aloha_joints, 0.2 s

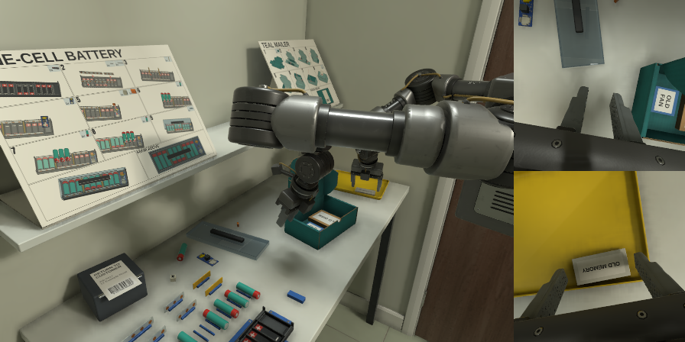R joints 89 18 -124 87 -74 -14 50, 559 -290 41, 14 -38 -92, -94 -35 0, 88. L joints 95 36 -113 122 -68 -31 -6, 514 241 125, 41 1 -91, 2 -100 0, 30. Torso joints 773. Base. Camera -10 840 613, 67 -63 -39, -68 -73 0
[1.656, 0.627, -1.977, 2.123, -1.185, -0.541, -0.106, 0.27, 1.559, 0.321, -2.170, 1.515, -1.285, -0.247, 0.880, 0.80, 0.773, 0.000, 0.000, 0.000]

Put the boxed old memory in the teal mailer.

[1.654, 0.628, -1.977, 2.122, -1.183, -0.543, -0.107, 0.27, 1.538, 0.306, -2.201, 1.491, -1.245, -0.257, 0.879, 0.80, 0.773, 0.000, 0.000, 0.000]
